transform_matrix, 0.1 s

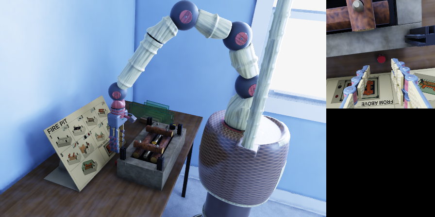R 536 277 115, 0 0 -100, -6 100 0, 45. Base. Camera -61 1087 793, 38 -82 -43, -89 -45 8
matrix: -0.998 -0.063 -0.003 0.536 -0.063 0.998 -0.002 0.277 0.003 -0.002 -1.000 0.115; gripper: 0.045
base: 0.000 0.000 0.000

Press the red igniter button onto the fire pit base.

matrix: -0.998 -0.058 0.004 0.538 -0.058 0.998 0.006 0.281 -0.004 0.006 -1.000 0.081
